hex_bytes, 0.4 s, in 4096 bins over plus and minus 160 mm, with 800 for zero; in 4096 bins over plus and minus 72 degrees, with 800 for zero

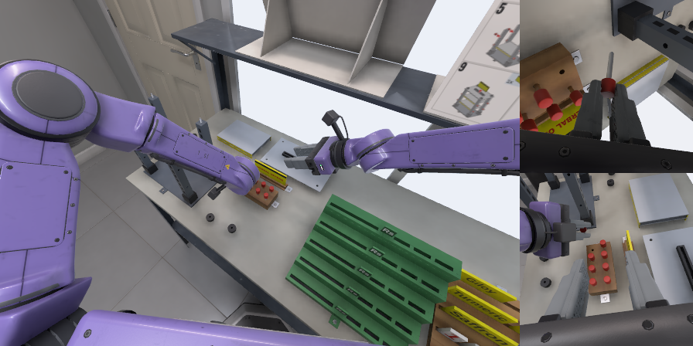R 95 415 385, -66 58 47, 58 0 81, 43. L -80 548 439, -16 74 65, -45 -64 62, 14. Base. Head 6 52. Camera 650, 0 78 62, 100 0 0

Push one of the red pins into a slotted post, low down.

8008008008008008008C084080783B6EC877939FFF800800800800800
